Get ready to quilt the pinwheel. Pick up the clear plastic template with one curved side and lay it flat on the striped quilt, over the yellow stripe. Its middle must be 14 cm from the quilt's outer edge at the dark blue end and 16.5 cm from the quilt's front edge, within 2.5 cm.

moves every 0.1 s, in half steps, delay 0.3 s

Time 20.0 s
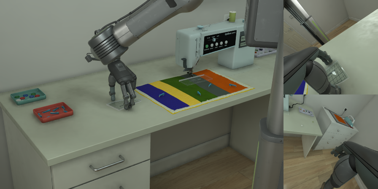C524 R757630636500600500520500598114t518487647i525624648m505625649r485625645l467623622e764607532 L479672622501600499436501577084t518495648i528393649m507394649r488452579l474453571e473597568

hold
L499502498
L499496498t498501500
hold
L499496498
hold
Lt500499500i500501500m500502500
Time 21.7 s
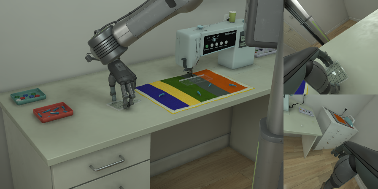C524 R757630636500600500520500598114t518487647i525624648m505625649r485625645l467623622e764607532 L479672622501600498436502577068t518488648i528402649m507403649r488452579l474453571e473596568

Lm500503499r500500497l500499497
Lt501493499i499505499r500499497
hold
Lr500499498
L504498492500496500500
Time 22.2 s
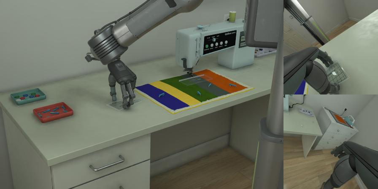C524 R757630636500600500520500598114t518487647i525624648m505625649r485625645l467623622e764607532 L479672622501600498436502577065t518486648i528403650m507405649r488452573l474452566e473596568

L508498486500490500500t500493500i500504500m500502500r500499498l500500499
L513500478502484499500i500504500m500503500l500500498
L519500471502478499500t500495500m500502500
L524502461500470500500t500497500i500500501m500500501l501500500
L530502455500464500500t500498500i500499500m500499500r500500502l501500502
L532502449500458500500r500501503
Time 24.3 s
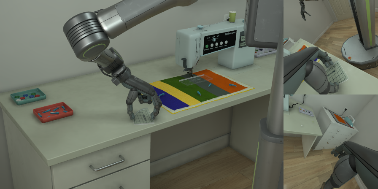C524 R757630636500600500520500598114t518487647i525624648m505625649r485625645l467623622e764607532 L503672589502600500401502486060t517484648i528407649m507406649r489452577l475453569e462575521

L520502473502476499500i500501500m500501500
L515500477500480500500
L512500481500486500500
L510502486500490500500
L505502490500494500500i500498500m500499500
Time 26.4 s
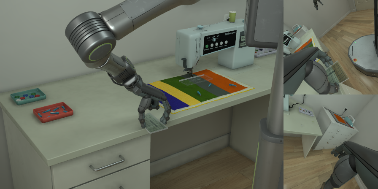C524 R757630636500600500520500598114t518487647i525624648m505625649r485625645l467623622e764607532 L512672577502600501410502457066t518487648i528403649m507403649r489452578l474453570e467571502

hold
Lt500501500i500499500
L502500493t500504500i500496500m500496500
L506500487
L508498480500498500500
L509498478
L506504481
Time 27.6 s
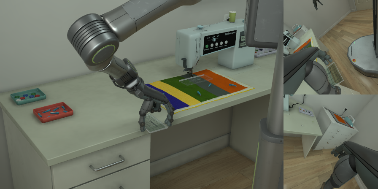C524 R757630636500600500520500598114t518487647i525624648m505625649r485625645l467623622e764607532 L514673573502600501410502456086t518496648i528393649m507392649r489452578l474453570e469572499

hold
hold
hold
L499498498
L499498496
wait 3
Lt500497500i500501500m500502500
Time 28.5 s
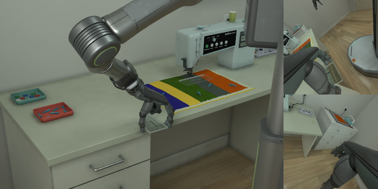C524 R757630636500600500520500598114t518487647i525624648m505625649r485625645l467623622e764607532 L514674573502600500410502456086t518496648i528393649m507392649r489452578l474453570e470573498

Lt500494500i500504500m500505500
Lt500494500i500508500m500509500
Lt500494500i500504500m500505500
Lt500495500i500504500m500505500
Lt500499500i501500500m500501500
Lt500494500i500503500m500504499r500500499
Lt500488500i500506500m500506499r500500496l501500497
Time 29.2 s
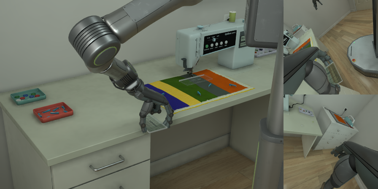C524 R757630636500600500520500598114t518487647i525624648m505625649r485625645l467623622e764607532 L514674573502600500410502456073t518490648i528398649m507399649r489452578l474453570e470573498

L501498497t501483499i499508499m500508498
L501490497i499508500m500508499
L502482499t501483499i499509500m500509499r499500497l501499497
L502472506r499500497
L506466515r500500497l500499497
L512464532r500499497l500500497
L520468548
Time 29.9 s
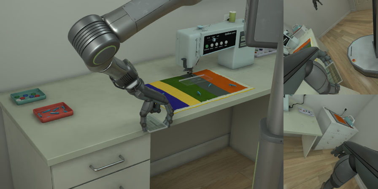C524 R757630636500600500520500598114t518487647i525624648m505625649r485625645l467623622e764607532 L514673572502600500410502456070t518488648i528400649m507401649r489452574l475453567e469572498

L528472569499500498500r500499497l500499497
L533476582
L538480597497500499500r500499497
L542484606
L545486614497498499500
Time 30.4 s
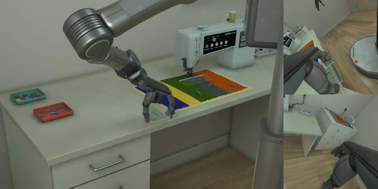C524 R757630636500600500520500598114t518487647i525624648m505625649r485625645l467623622e764607532 L517666580502600500410502456070t518488648i528400649m507401649r488451569l475452563e465570505

L546488617r499498499l500499499
L547492615499500498500
L547494613499500498500
L544498605
L540500600499500498500
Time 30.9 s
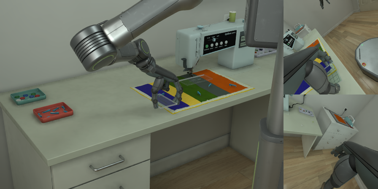C524 R757630636500600500520500598114t518487647i525624648m505625649r485625645l467623622e764607532 L525663603503600498410501455070t518488648i528400649m507401649r488450567l474451561e467586522

L536502591
L534504585
L531506576500500500500
L529508570
L525510561500500500500
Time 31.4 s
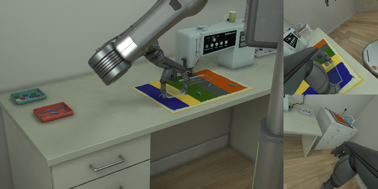C524 R757630636500600500520500598114t518487647i525624648m505625649r485625645l467623622e764607532 L535663626504600497410502456070t518488648i528400649m507401649r488449566l474450560e477604542

L522512554
L518516542
L513518534
L510522520
L504522509
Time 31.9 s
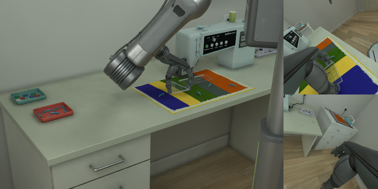C524 R757630636500600500520500598114t518487647i525624648m505625649r485625645l467623622e764607532 L541665641504600496410502456070t518488648i528400649m507401649r488449566l474450560e487614556

L501520502
L499514498
L499508498
hold
hold
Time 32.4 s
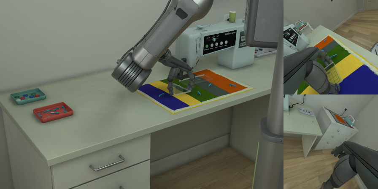C524 R757630636500600500520500598114t518487647i525624648m505625649r485625645l467623622e764607532 L543670646504600496410502456070t518488648i528400649m507401649r488449566l474450560e492618559

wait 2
Lt500488499i500505499m500505499r500501502l501501502
Lt500498500i500499500m500499500r500502504l501502506
Lt500505500i500495500m500494500r500503509l502504507
Lt500506500i500495500m500494500r500502506l501502507
Lt500506500i500496500m500494500l500501505
Lt500503500i500498500m500498500r500500502
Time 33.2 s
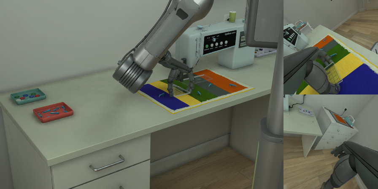C524 R757630636500600500520500598114t518487647i525624648m505625649r485625645l467623622e764607532 L543671646504600496410502456071t518489648i528399649m507400649r488450568l474451562e493618559

Lr500500502l500500502
L499496498t500501500m500499500r500500502
L499484498m500499500r500500503
L501468497
L500446496
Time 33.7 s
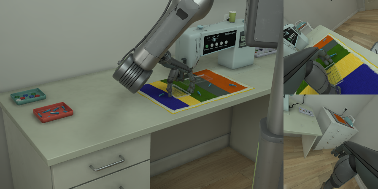C524 R757630636500600500520500598114t518487647i525624648m505625649r485625645l467623622e764607532 L543671646504600496410502456083t518495648i528394649m508394649r488452576l474453570e493618559

L505428492
L513414478
L523408464
L534418447
L540432436
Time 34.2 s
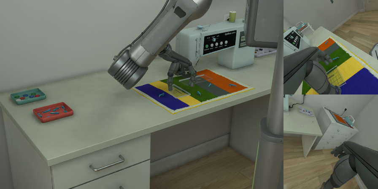C524 R757630636500600500520500598114t518487647i525624648m505625649r485625645l467623622e764607532 L543662645504600497410502456084t518496648i528394649m508393649r488452578l474453571e489615560

L541452433
L539466438
L535478446
L530484455
L523488464
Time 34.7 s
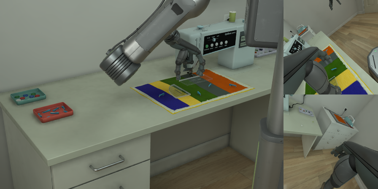C524 R757630636500600500520500598114t518487647i525624648m505625649r485625645l467623622e764607532 L550647634504600497410502456084t518496648i528394649m508393649r488452578l474453571e483610557

L517490472
hold
hold
hold
L499500498
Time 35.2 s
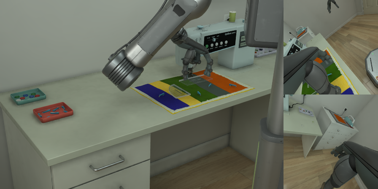C524 R757630636500600500520500598114t518487647i525624648m505625649r485625645l467623622e764607532 L556644626504600497410502456084t518496648i528394649m508393649r488452578l474453571e485612551

hold
hold
hold
L499498498
hold
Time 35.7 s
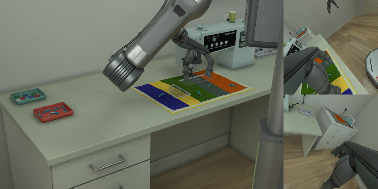C524 R757630636500600500520500598114t518487647i525624648m505625649r485625645l467623622e764607532 L557644625504600496410502456084t518496648i528394649m508393649r488452578l474453571e486613551

hold
hold
hold
hold
hold
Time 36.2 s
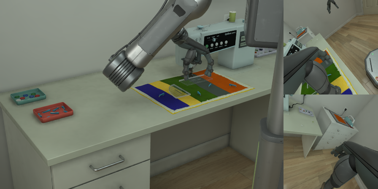C524 R757630636500600500520500598114t518487647i525624648m505625649r485625645l467623622e764607532 L557644625504600496410502456084t518496648i528394649m508393649r488452579l474453571e486613551

done
